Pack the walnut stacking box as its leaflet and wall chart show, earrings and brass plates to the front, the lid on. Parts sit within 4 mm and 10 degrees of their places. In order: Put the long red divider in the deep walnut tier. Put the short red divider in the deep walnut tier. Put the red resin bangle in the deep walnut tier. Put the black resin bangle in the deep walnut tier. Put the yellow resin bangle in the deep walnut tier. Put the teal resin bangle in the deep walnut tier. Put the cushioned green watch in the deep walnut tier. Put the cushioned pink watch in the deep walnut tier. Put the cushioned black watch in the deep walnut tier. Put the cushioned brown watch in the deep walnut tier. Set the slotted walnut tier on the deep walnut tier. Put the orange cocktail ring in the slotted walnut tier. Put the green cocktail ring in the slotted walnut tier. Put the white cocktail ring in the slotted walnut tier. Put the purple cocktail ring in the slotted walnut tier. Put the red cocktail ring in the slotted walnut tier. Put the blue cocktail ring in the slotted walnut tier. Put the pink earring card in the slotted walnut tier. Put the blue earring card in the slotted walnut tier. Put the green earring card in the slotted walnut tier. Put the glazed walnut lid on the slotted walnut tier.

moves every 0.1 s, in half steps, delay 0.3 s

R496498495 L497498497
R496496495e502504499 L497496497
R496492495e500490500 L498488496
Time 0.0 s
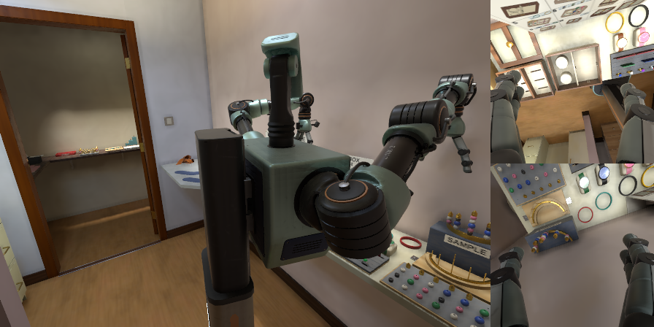C514 R653550428500600500476500597126t500425646i512574647m488574647e592511380 L567555528500600500524500403126t500575645i512426647m488426647e488507518

R496482495e500482500 L498480496e504478498
R496472495e500478500 L497472497e504470498
R496466495e501472502 L497464497e502464499
R496458495e503464501 L497456499e502456499
R496450495e505468502 L498450496e503448497
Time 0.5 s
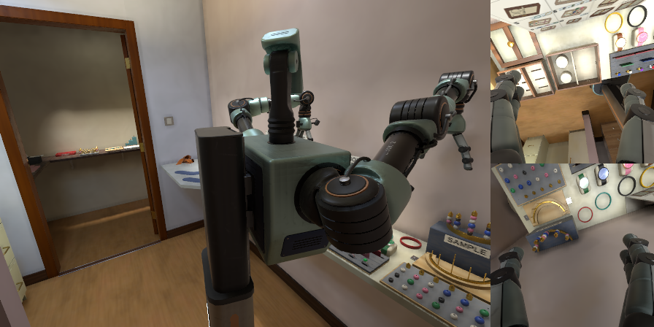C514 R653546428500600500476500597126t500425646i512574647m488574647e593508380 L567551528500600500524500403126t500575645i512426647m488426647e488504518

R496446495e508476503 L498444496e503440492
R496446495e507474501 L498444496e503440492
R496448495e503464501 L498448496e503448497
R495454493e500456500 L497452497e502454499
R496454495e500456500 L497452497e502452499
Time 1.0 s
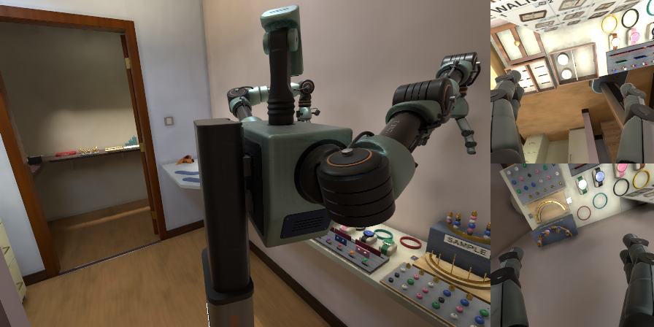C514 R653533428500600500476500597126t500425646i512574647m488574647e594498380 L567538528500600500525500403126t500575645i512426647m488426647e489490517

R496452495e500456500 L497452497e504450498
R496452495e500456500 L497452497e504450498
R496454495e500458500 L497454497e502454499
R496456495e500458500 L498452496e502452499
R496454495e500456500 L498452496e504450498
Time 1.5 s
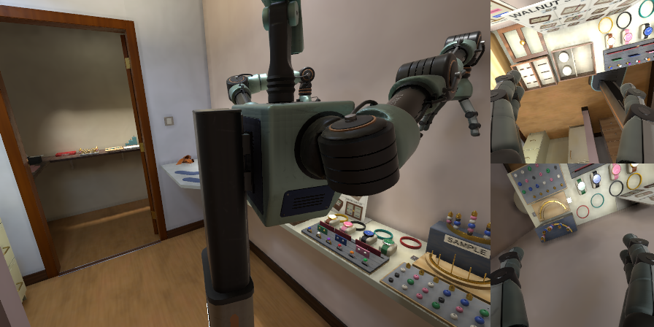C514 R653519428500600500476500597126t500425646i512574647m488574647e594486380 L567524528500600500525500403126t500575645i512426647m488426647e488477517

R496452495e500456500 L497452497e504450498
R495452493e500456500 L497452497e502452499
R495454493e500456500 L497452497e502452499
R496452495e500458500 L498450496e503450497
R496452495e500456500 L498450496e503450497
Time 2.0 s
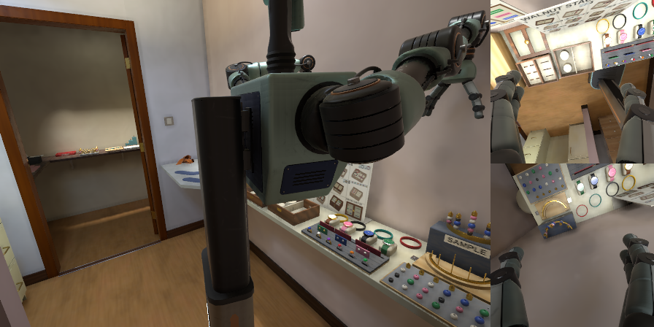C514 R653508428500600500476500597126t500425646i512574647m488574647e594474380 L567513528500600500525500403126t500575645i512426647m488426647e488465517

R495454493e500456500 L497452497e504452498
R495452493e500456500 L497452497e502452499
R496454495e500456500 L497454497e502454499
R496456495e500456500 L498454496e502452499
R496454495e500456500 L498452495e504450498
